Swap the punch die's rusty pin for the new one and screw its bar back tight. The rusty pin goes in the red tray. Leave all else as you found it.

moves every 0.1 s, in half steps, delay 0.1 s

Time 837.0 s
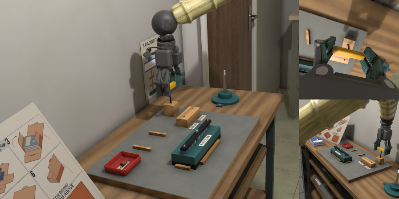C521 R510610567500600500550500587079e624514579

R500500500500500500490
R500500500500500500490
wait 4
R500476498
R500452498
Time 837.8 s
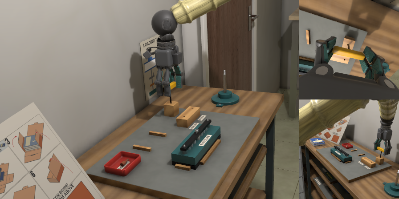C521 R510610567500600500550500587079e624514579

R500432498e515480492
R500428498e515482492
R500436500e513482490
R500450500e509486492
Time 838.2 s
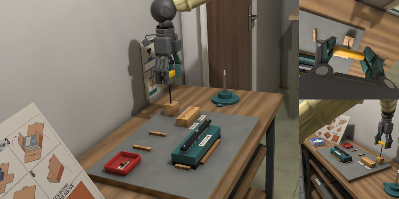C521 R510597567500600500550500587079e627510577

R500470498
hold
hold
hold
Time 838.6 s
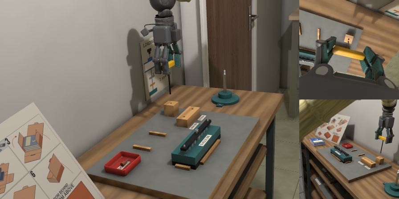C521 R510590567500600500550500587079e628508576

R503496481500480500500
R508492460500456500500
R513490441500434502500e508508509
R515486427500416500500e506514513
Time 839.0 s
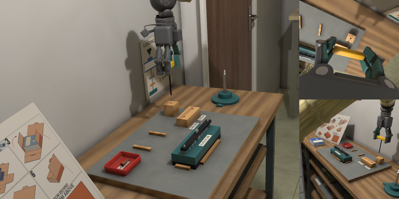C521 R511590563500600500535500594079e628508576

R517486418500406500500e502514512
R517484414500402500500e498514511
R518486412500402500500e493514509
R518488412498402498500e489514508
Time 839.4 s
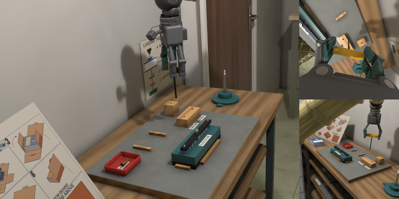C521 R514587546500600501468499595079e629510578

R517488414498400498500e485516506
R517490414500400500500e481516505
R519494414500400500500e476516502
R518494412498400498500e472516500
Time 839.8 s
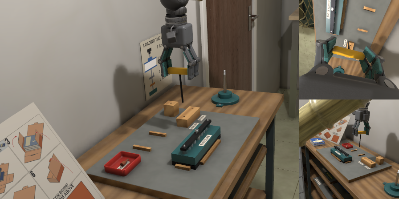C521 R518584527500600501412499547079e626513580

R516496412498402498500e467516499
R517498414498402500500e463516496
R517498418500406500500e463516496
R516498424500414500500e463516494
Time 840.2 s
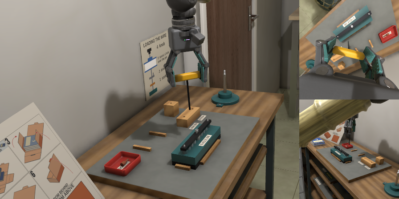C521 R522583508500600500404500473079e619516579

R511502444498434498500
R506506465498458498500
R503504483498480500500
hold
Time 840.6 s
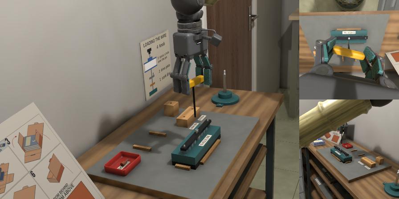C521 R525584496500600500429500430079e613519578

hold
hold
R500514500
R500528500
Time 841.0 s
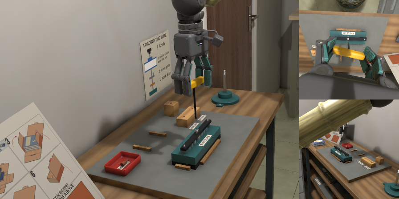C521 R525584495500600500430500428079e612519578

R500532500
R500530500e490514504
R500522500e493512505
R500514500e496508503
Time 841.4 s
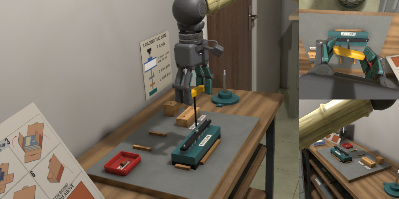C521 R525591495500600500430500428079e611522579

R502508500
hold
R500502500
R498504498
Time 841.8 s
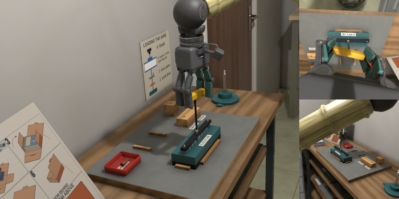C521 R525593495500600500430500428079e611523579

R500506498
R500508498
R500506500500500500500
hold
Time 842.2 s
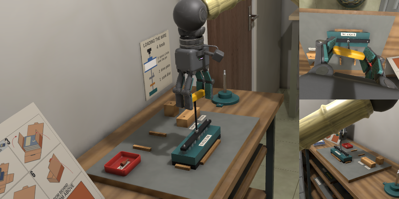C521 R525594495500600500430500428079e610523579

hold
R500504500500528500500
R500504500500558500500e506478489
R500504500502584500500
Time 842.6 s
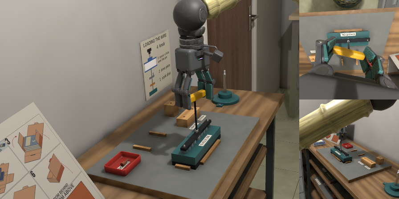C521 R525594495500600500421499439079e611522579

R502504500500600498500e512458476
R502504500500608498500e514458473
R502504502500610498500
R502502502500610498500e512450464
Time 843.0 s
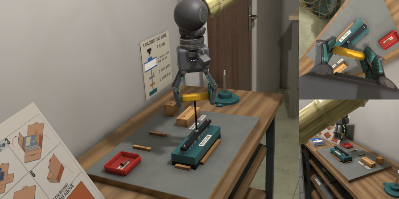C521 R525594495499600500400499509079e614513574

R502502500502610498500
R502502500500610498500e511446456
R504502499500610498500
R504502499498610498500e514448449
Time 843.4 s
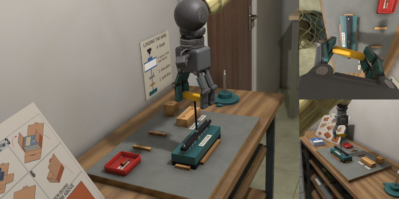C521 R525594496499600500439499579079e617502566

R502502498498610498500
R502502498500610498500e510446438
R502502498500610498500
R500502498500610498500e510444423
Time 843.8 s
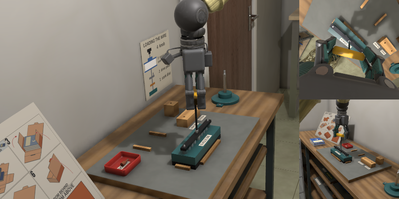C521 R526594496500600500518500598079e621490553

R500502498500610500500
R500502498500608500500e510448411
R500502500500608500500
R500502500500608500500e505456402
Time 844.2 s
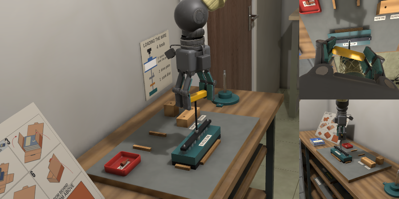C521 R526595496500600499584500554079e623478536

R500502500502606498500
R500500502502590498500e498468409
R500500502502570498500
R500500502500546500500
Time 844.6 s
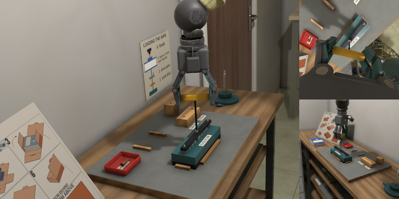C521 R525595496500600500599500484079e624469516

R500500500500524500500
R500500500502510500500
hold
hold
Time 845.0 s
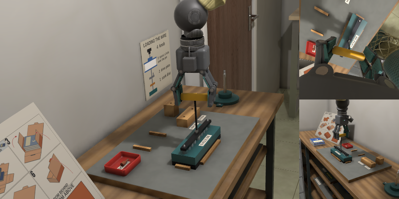C521 R526595496500600500594500467079e624467508

R500500500500500500509
hold
R500500498
hold
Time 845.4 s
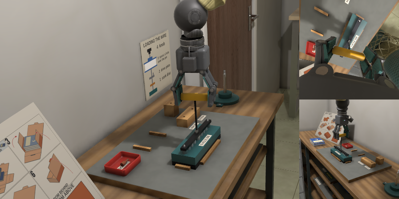C521 R526595496500600500594500466079e623467508

hold
hold
R500500500500500500530
hold
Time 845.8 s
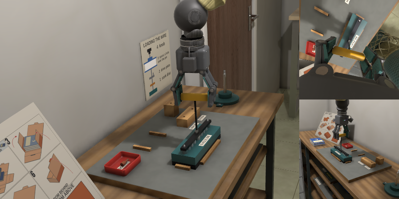C521 R525595496500600500594500467080e623467508

hold
hold
R500500498500494500500
R500500498500474500500e501510534
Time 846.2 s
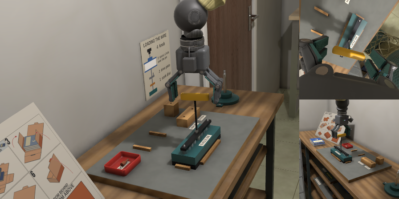C521 R525595496500600500594500467109e623467508

R500500500500448500500
R500500502500422500500
R502500500500406500500e497532594
R502500500500400500500
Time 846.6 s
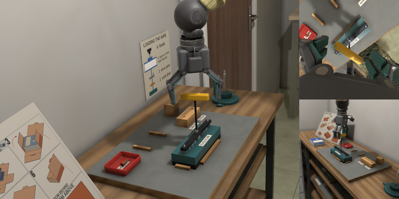C521 R526595496500600500599500512109e624470518

R500500502500398500500e493544596
R500500500500398500500e490550591
R500500498500398500500e489552585
R500500498500398500500e488554579
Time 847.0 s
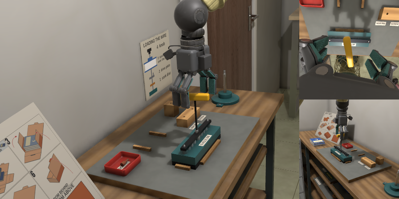C521 R526595496500600500562500578109e623480539

R500500500500398500500
R500500500500400500500e486554567
R500500498500400500500
R500500500500398500500e485556557
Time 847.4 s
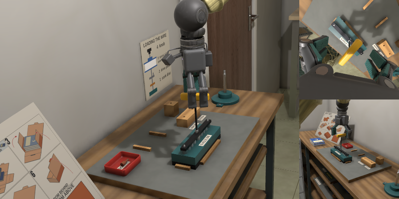C521 R526594496500600500489500599109e620491555

R500500500500398500500
R500500500500398500500e485554547
R502500498500398500500
R500500498500398500500e484552539
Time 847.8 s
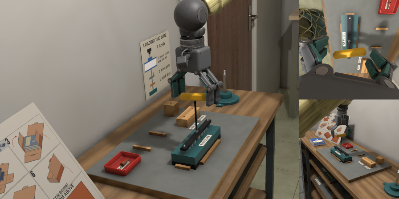C521 R526594496500600500423500563109e617503567

R500500498500398500500
R500502500500398500500e485550533
R502500500500398500500
R500500500500398500500e484546527
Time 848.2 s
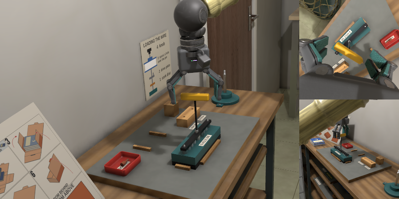C521 R526594496500600500400500491109e614514575

R500500498500398500500
R500502498500398500500e485544523
R500500498500402500500
R500500500500420500500e488534514
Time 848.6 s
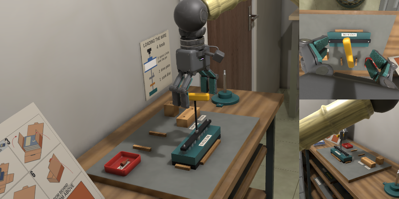C521 R526594496500600500436500424109e611523580

R500500500500442500500
R500500500500470500500
R500498500500490500500
hold
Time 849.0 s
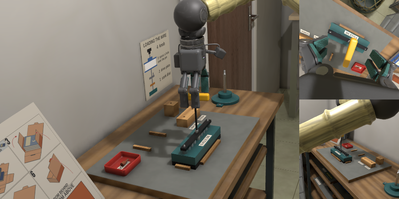C521 R526594496500600500467500406109e609529582

R500500498
R500500498500502500460
R500500498500502500460
R500500500500500500460
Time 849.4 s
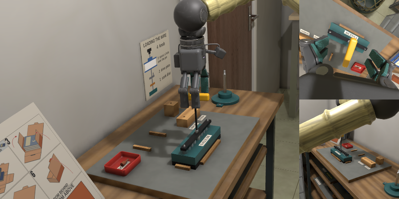C521 R526594496500600500467500406100e609528582

R500500500500500500460
R500500500500500500460
R500500498500500500460
R500500498500500500466
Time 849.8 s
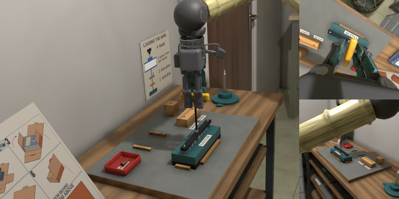C521 R526594496500600500467500406025e609528582

hold
R500500500500504500500
R500500500500528500500e502494498
R500502500502556500500
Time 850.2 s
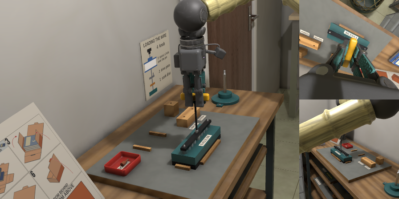C521 R526594496500600500463500407014e609528582

R500502498502582500500e510468486
R500502498500600500500
R500502498500608500500e515456477
R500502498500610500500
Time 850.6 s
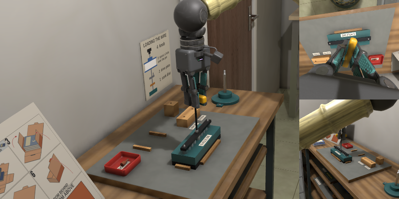C521 R525594496500600499414500448014e611522579

R500502498502610500500e511452470
R500502498502610498500
R500502500500610498500e513450466
R498502500500610500500
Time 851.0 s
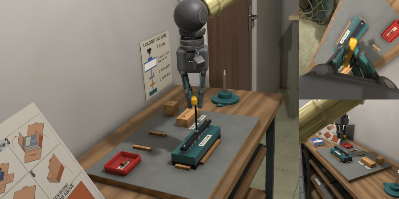C521 R525594496500600500404500529014e614511573

R500502500502608500500e513446457
R500502500502608498500
R500502500500610498500e512444447
R500502502500610498500e513444443
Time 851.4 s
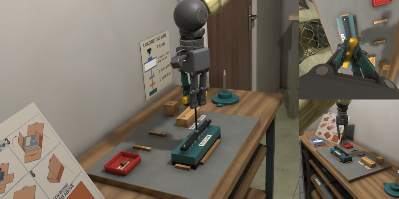C521 R525595496500600499456500590014e618500564

R500500500502610498500e512444437
R500500500502610498500
R502500500502610498500e512442425
R502500500500610500500
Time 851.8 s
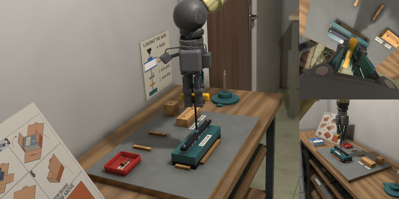C521 R525595496500600500537500593014e621488551

R502500500500610500500e510446413
R502500498500608498509
R502500498500608498500e504452400
R500500498502606500500e504458400
